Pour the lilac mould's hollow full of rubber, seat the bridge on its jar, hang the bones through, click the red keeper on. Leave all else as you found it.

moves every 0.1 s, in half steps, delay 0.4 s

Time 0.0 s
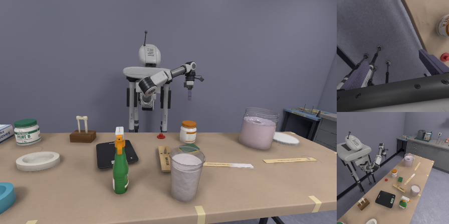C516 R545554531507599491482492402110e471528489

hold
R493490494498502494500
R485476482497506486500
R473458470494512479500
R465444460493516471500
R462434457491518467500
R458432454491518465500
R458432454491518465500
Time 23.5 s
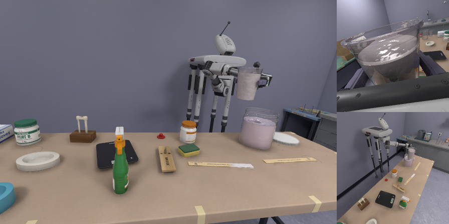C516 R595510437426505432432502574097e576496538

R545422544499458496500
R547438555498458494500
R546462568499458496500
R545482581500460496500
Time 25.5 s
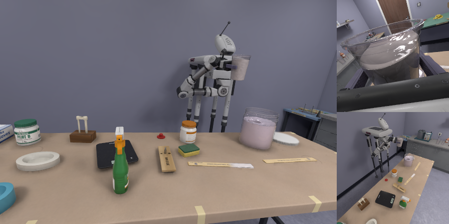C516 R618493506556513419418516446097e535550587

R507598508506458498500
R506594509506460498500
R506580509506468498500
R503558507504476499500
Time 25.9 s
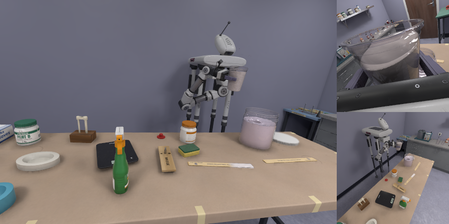C516 R619512510578515439437519425097e542576584

R502530506502486499500
hold
hold
hold
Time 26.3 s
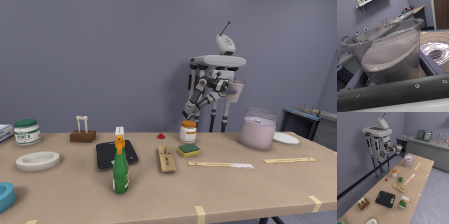C516 R621530511591516461458523412097e553595583

hold
hold
R497496499
hold
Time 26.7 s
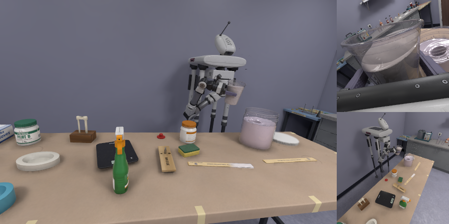C516 R621533512592516465462523410097e556597582

hold
hold
R508508486502494499500
R514520469502488499500
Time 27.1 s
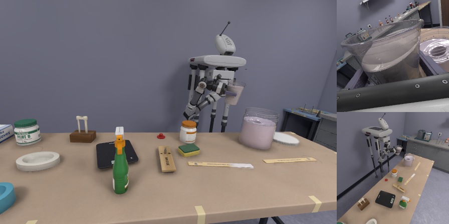C516 R621533511592516465462523411097e556597582

R523532450504480499500
R527538442504476500500
R525536449504478500500
R520526462502482499500
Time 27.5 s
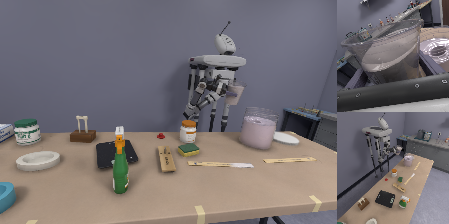C516 R621535510593516467464524410097e556597582

R510512481
hold
hold
R499496503500500500500
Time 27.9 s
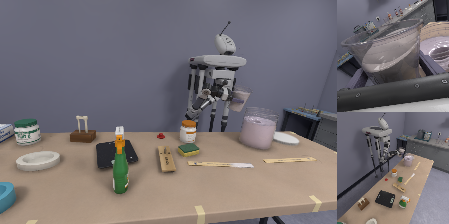C516 R627543499597517483479526406097e559597572

hold
hold
hold
hold
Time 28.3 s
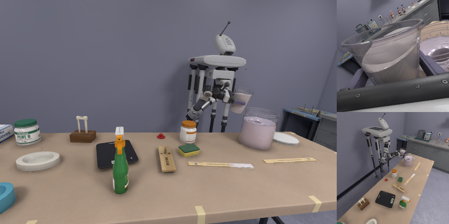C516 R628544497597517485481526405097e560597569

hold
hold
hold
hold
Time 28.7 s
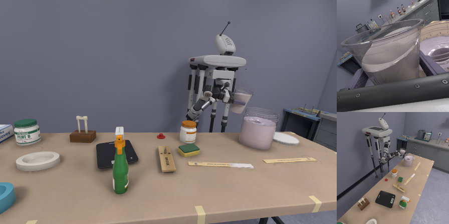C516 R628544497597517485481526405097e560597569

hold
R503480492
R510460481
R515438468
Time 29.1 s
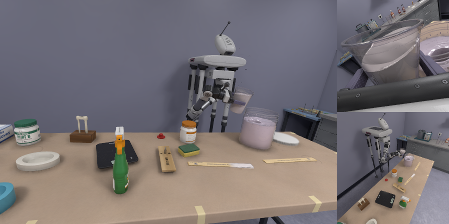C516 R628544497597517485481526405097e560597569

R519428456503500501500
R523430444510500503500
R525446437517500504500
R520472443519502505500
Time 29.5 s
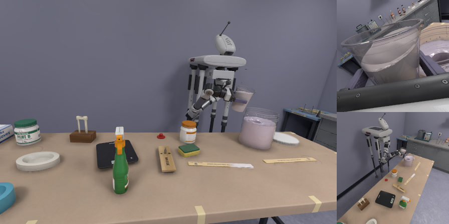C516 R629539495597517486481527405097e559594566

R517492455517502506500
R508498476517502504500
R500498496515500505500
R496496506515500505500
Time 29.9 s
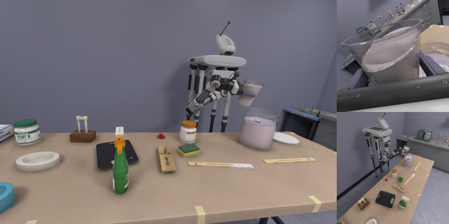C516 R633528483597521488481534408097e556579553

R496498506515500505500
R498498505514500503500
R498500505515500505500
R498504505515500505500
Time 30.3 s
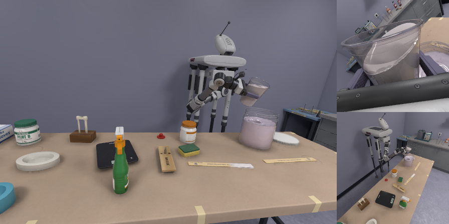C516 R635528479596527490479543412097e556571548

R497506503515500505500
R499508503512500504500
R499508503510500505500
R499506503510500503500
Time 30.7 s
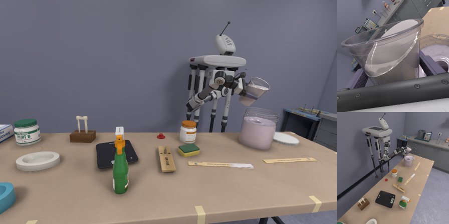C516 R635529479595531493477552417097e555568548

R499504503509500501500
R499504503507500502500
R499502503507500502500
hold
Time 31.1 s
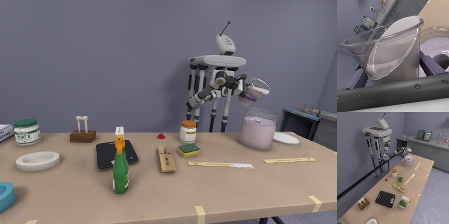C516 R634531480594535496475557422097e554566548

R499496503503500501500
hold
R500496500
hold
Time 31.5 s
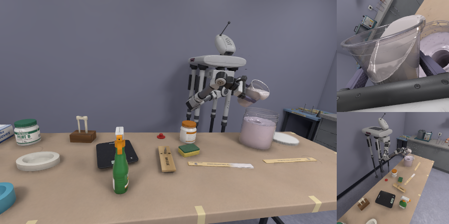C516 R634533480593536498474561425097e554566548

hold
R499496503
R496498501502500499500
R494498502504500500500
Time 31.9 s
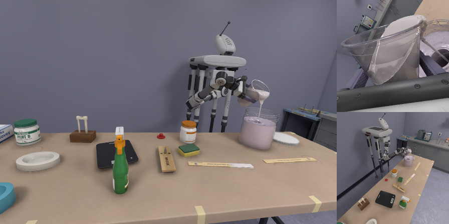C516 R634533480593537498474562426097e554565548

R494500500505500502500
R496502500507500502500
R496502500507500502500
R496500501507500502500
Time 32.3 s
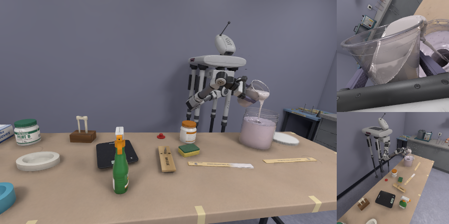C516 R634533480593537498474562426097e554565548

R496500501505500502500
R496500501507500502500
R498500501507500502500
R499500503507500502500
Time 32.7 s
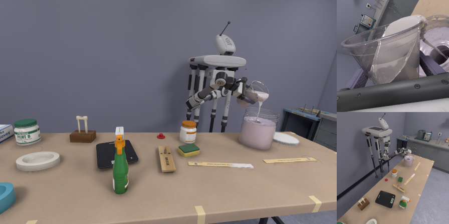C516 R633534480592539500473565429097e554565548

R499500503505500502500
R499500503505502502500
R498498501507502502500
R498498501507500502500
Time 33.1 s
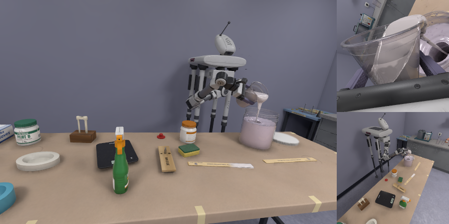C516 R633535480592540502472568432097e554563547

R500498500505498502500
R501498502505500502500
R501498502505500502500
R499498503504500500500
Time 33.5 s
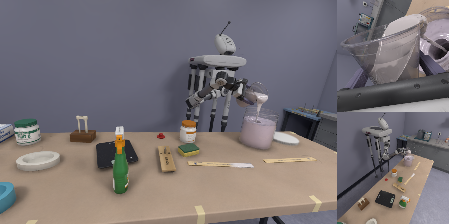C516 R633536480591541503470570435097e554563547

hold
R498496501502500499500
hold
hold
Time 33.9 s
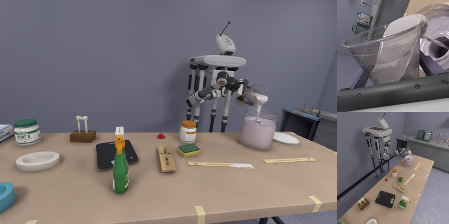C516 R633536480590543505469572438097e554561547

hold
hold
R499498503503500501500
R499498503504500500500
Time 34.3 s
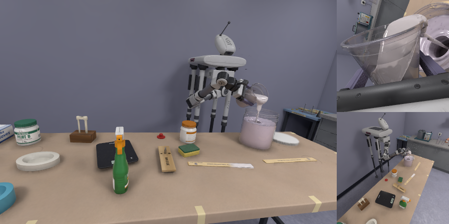C516 R633536480590543506469573438097e554561547

R499498503504500500500
R500498500504500500500
R500498500505500502500
R500498500505500502500
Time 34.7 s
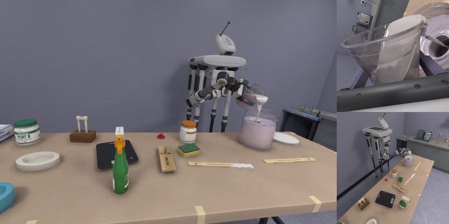C516 R633537480590543506469573439097e554561546

R498498501505500502500
R498498501504500500500
R501498502504500500500
R501498502504500500500
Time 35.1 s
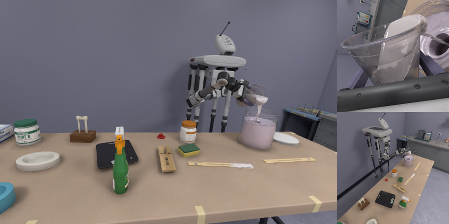C516 R633537480589544508468574441097e554560546

R501498502505500502500
R500498500505500502500
R500498500504500500500
R500496500504500500500
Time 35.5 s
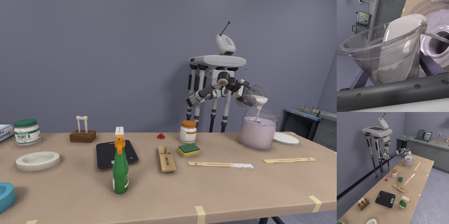C516 R633537480589545509468576444097e554560546

R499496503504500500500
R499498503504500500500
R500498500504500500500
R500498500504500500500
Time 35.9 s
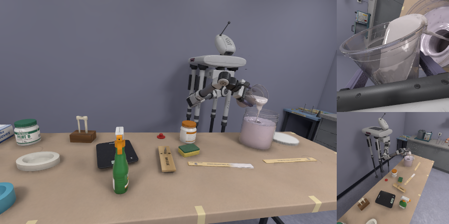C516 R633538480589545510467577446097e554559545

R500496500503500501500
hold
hold
hold
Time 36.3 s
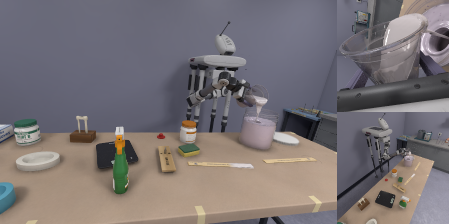C516 R633538480588546512466579448097e554558545

hold
hold
R502496499504500500500
R506494498507500502500
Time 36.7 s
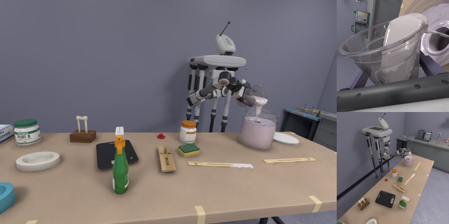C516 R633538480588546512466579449097e554558545

R508492499508500503500
R508492499508500503500
R506492498507500502500
R506492498507500502500
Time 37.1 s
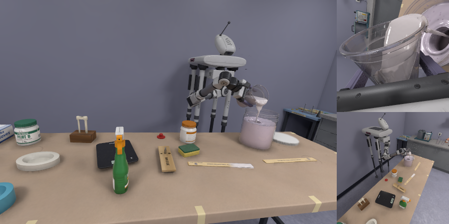C516 R634538480588546513465579450097e555557544

hold
hold
hold
hold
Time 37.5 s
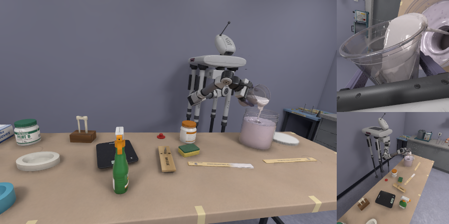C516 R635537479587547515464581454097e556555542

hold
R500498500504500500500
R501498497507500502500
R501498497508500503500
